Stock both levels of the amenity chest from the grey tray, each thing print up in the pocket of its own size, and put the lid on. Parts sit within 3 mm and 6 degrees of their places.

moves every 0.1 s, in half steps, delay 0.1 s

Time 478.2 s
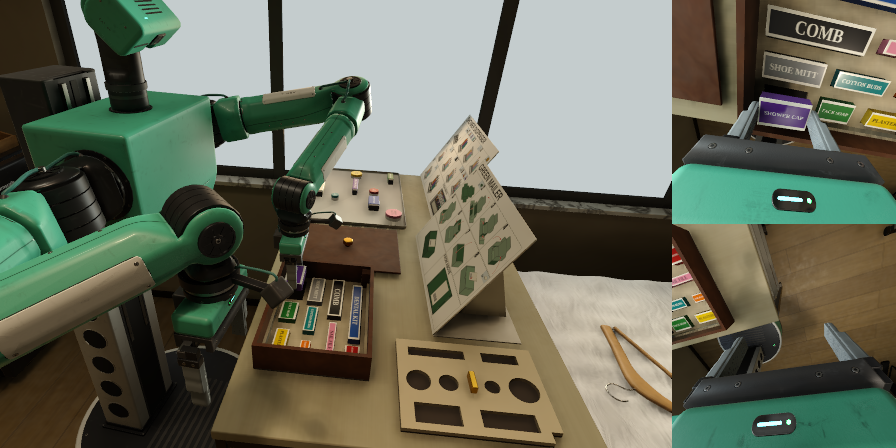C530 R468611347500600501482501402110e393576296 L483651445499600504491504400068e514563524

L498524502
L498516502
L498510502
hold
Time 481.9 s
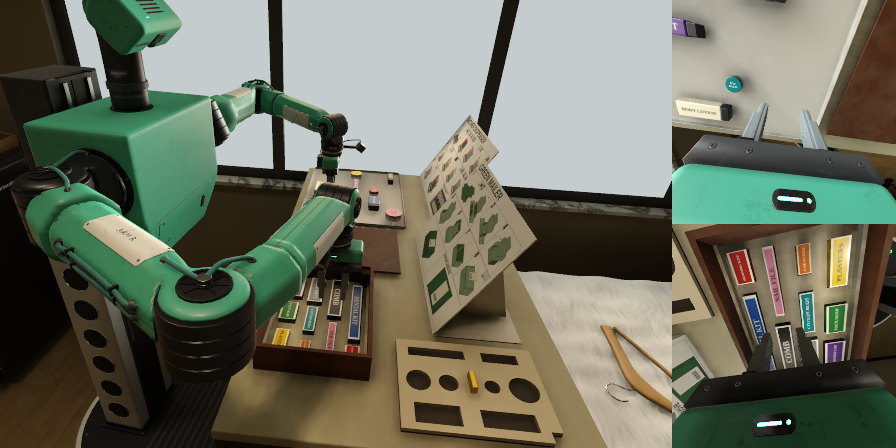C530 R505640418500600500400500508034e470578333 L503643562500600500492500400045e427585618

L514512578
L507516554
L505516532
L500508512
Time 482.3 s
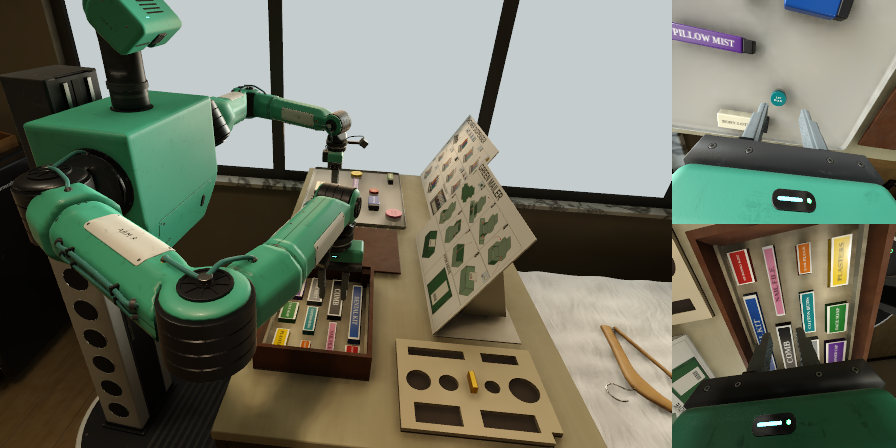C530 R505640418500600500400500508034e470578333 L506647577500600500493500400045e422588619

hold
L498498498
hold
hold
hold
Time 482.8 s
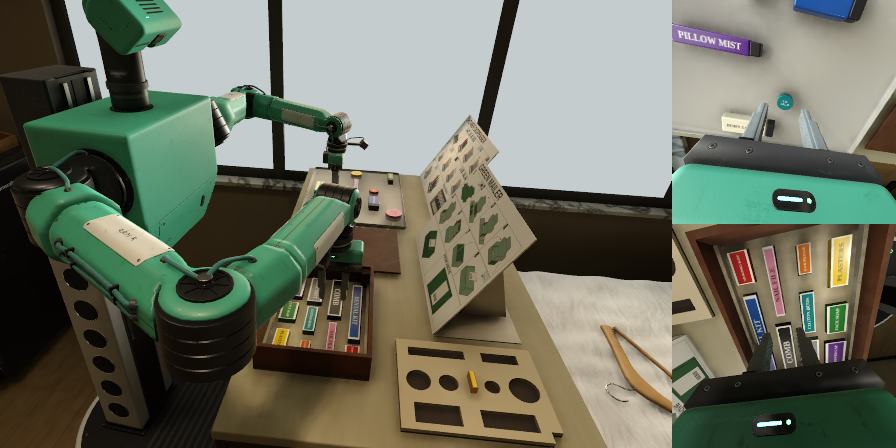C530 R505640418500600500400500508034e470578333 L506648578500600500493500400045e422588619

R498498498 L498496496
R498498496 L498496494
hold
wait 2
R520498488
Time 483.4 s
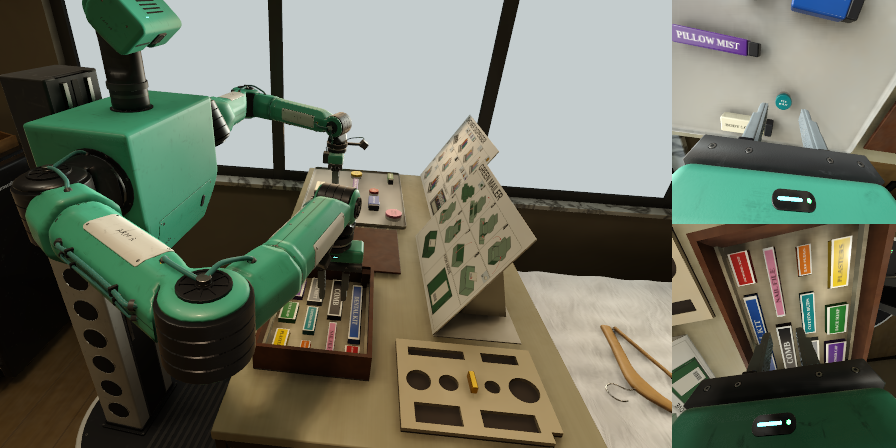C530 R505640418500600500400500508034e470578332 L506648578500600500493500400045e423587619

R545500473
R571502458
R587502450
R595502446
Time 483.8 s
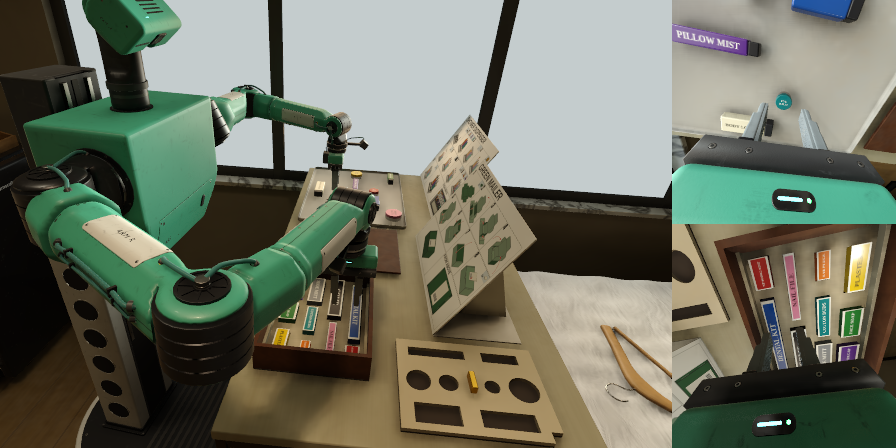C530 R514640413499600500400500508034e469579332 L506648578500600500493500400045e423587619

R595502446e510498514
R595502446
R597500446
R597502448
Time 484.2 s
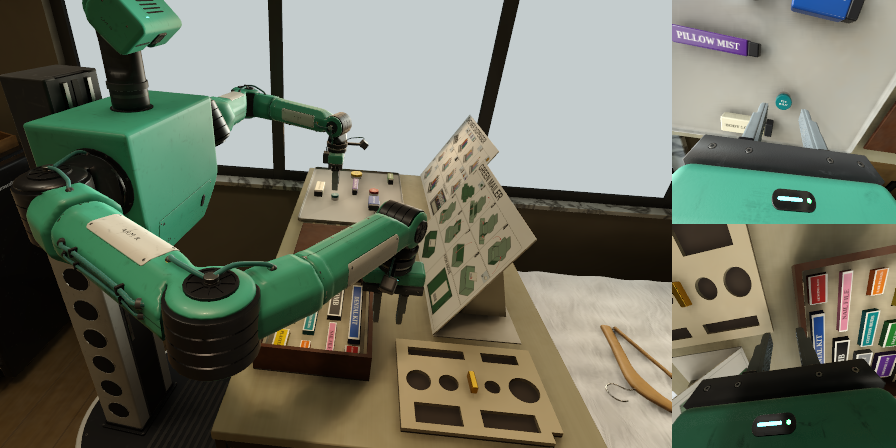C530 R538641400499600500400499508034e472579336 L506648578500600500493500400045e423587619

R597504446
R597506446502500498500
R593506448
R583510452
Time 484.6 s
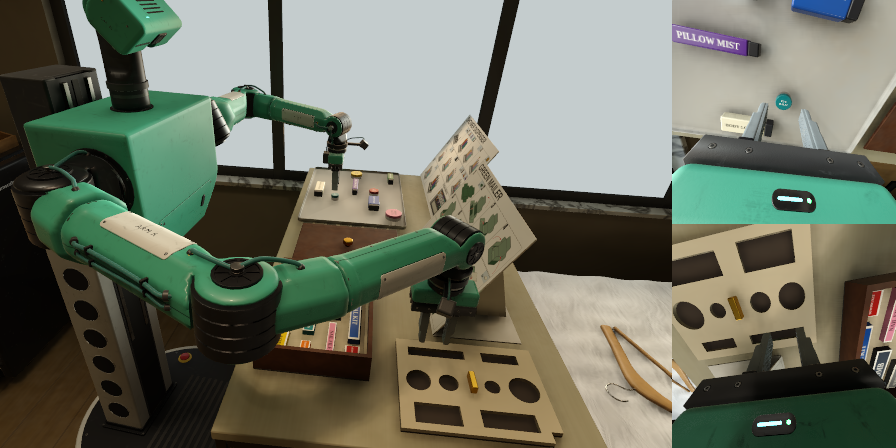C530 R559643389499600501400499508034e479581345 L506648578500600500493500400045e422587619

R571512460
R549516473
R528516483
R510512492
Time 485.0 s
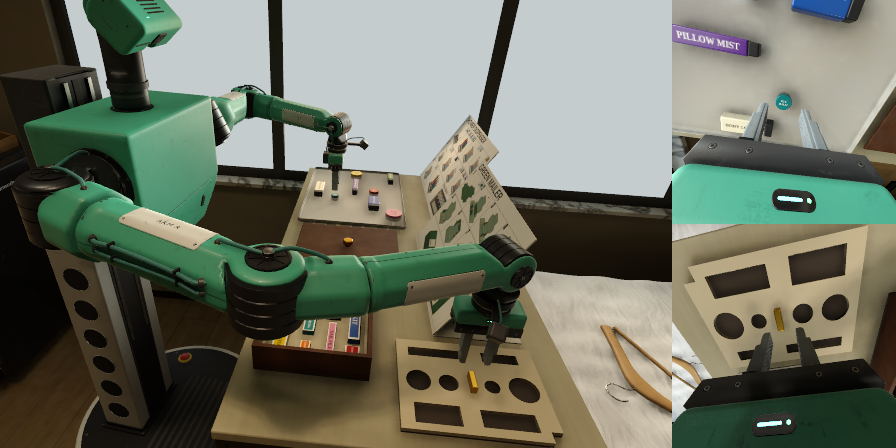C530 R572646382499600501400499508034e484583355 L506648578500600500493500400045e422587619

R502502496
hold
hold
hold
hold
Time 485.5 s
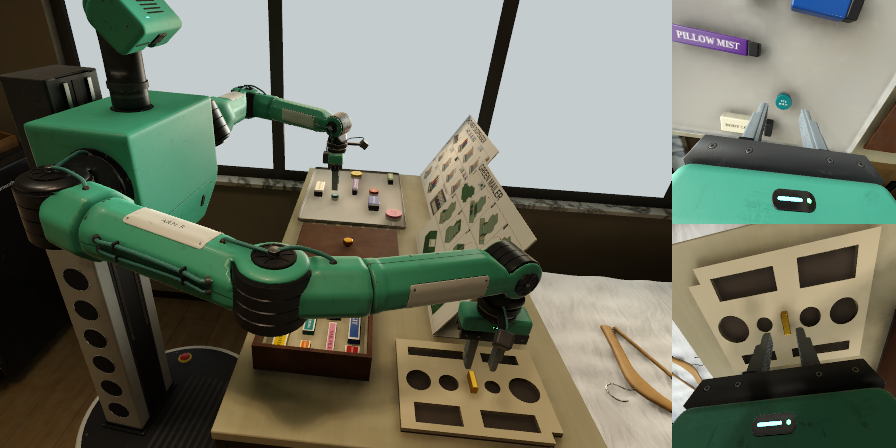C530 R574647381500600500400500508034e484583355 L506648578500600500493500400045e422587619

R494514498500500500492
R490532498
R492540498
R496538498
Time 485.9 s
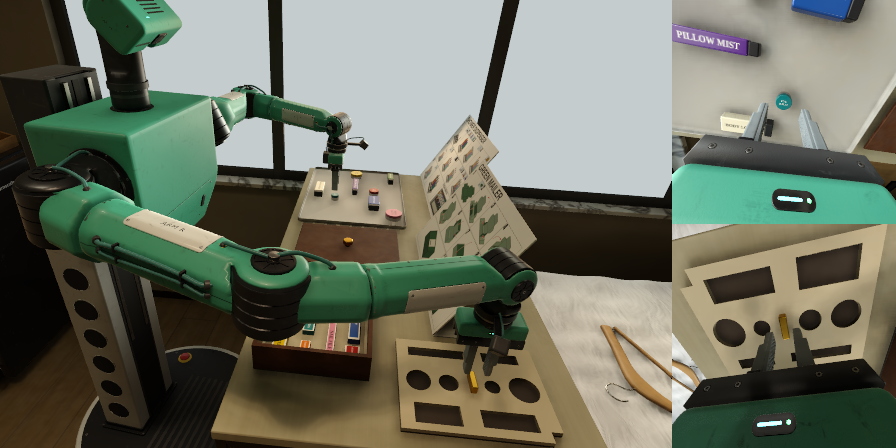C530 R573651381500600500400500508026e484585355 L506648578500600500493500400045e422587619

R498534498
R498528498
R496516500
R496504500
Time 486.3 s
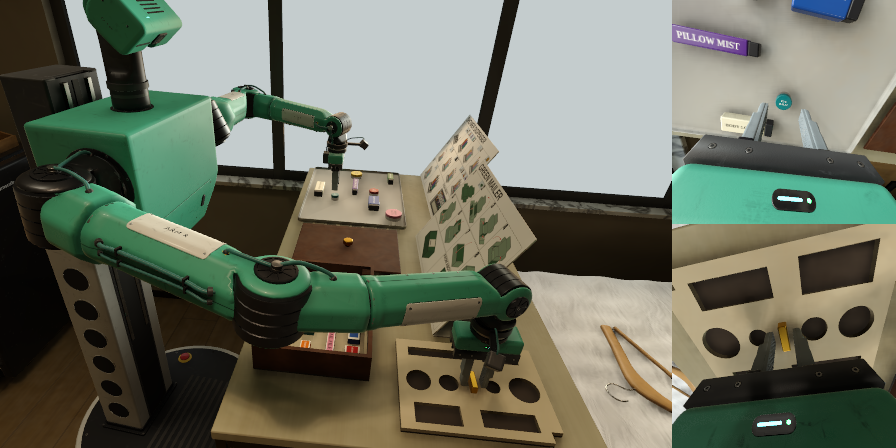C530 R573659381500600500400500508026e484589356 L506648578500600500493500400045e422587619

hold
R498498498500500500474
hold
R498500500
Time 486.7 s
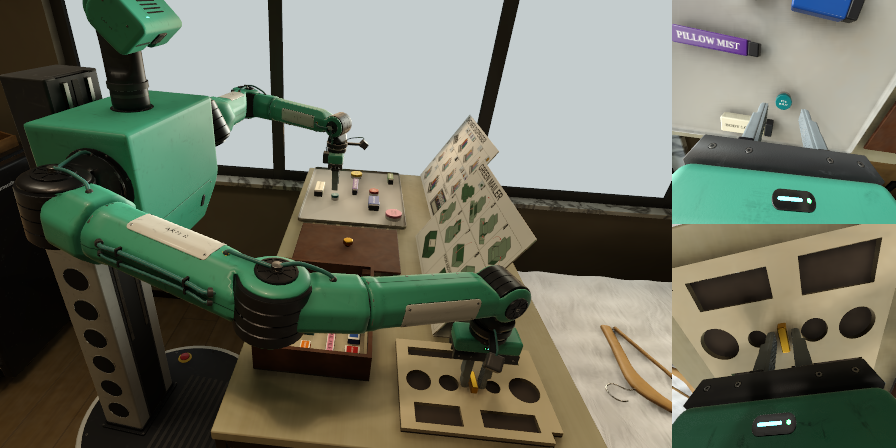C530 R573659381500600500400500508011e484589356 L506648578500600500493500400045e422587619

hold
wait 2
R496480500
R496460498
R490436492
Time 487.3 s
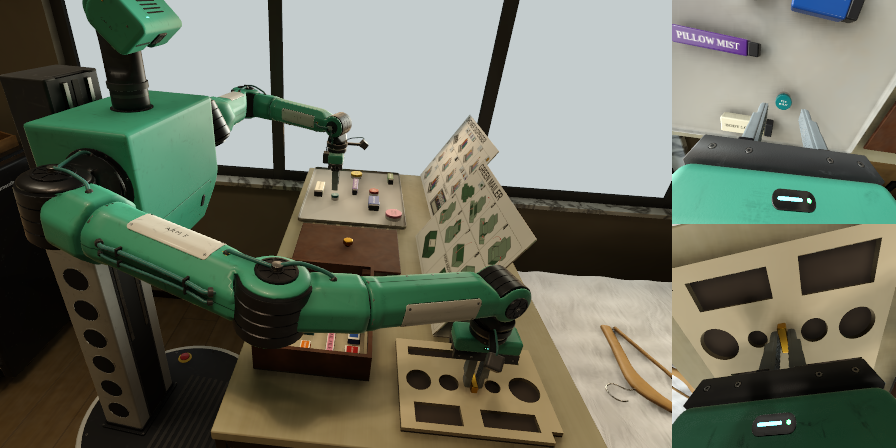C530 R573657381500600500400500508011e483588355 L506648578500600500493500400045e422587619

R480424486500498500500
R465424475500490500500
R451440467500480500500
R441458459500472500500
